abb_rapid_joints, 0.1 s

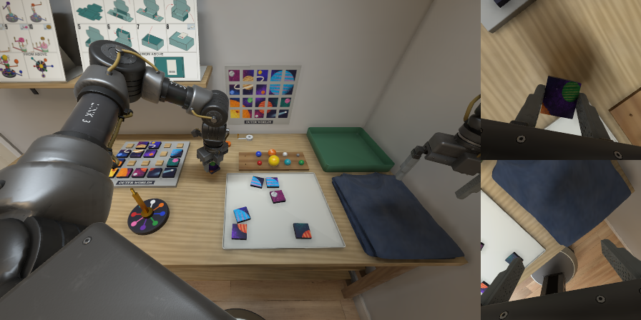R joints 125 20 -125 83 -72 35 149, 589 -232 271, 0 0 -100, 0 -100 0, 110. L joints 110 39 -130 104 -70 -2 41, 524 390 91, 8 23 -97, 94 -34 0, 44. Torso joints 708. Base. Head 29 43. Camera 123 40 609, 64 35 -68, 48 -88 0
T_ROB_R: MoveAbsJ [124.5,19.8,-125.4,83.4,-71.8,34.6,149.0], vmax, fine, tool0;
T_ROB_R: g_MoveTo 110.0;
T_ROB_L: MoveAbsJ [109.6,39.5,-129.8,104.2,-69.6,-2.1,41.3], vmax, fine, tool0;
T_ROB_L: g_MoveTo 44.5;
Set_torso [708.2];
Set_base [0.0,0.0,0.0];
Set_head [28.6,43.0];

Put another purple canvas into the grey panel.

T_ROB_R: MoveAbsJ [124.7,19.7,-125.4,83.3,-71.9,34.7,148.9], vmax, fine, tool0;
T_ROB_L: MoveAbsJ [111.0,48.2,-130.7,103.6,-69.5,-4.5,26.8], vmax, fine, tool0;
T_ROB_L: g_MoveTo 41.5;
Set_torso [706.5];
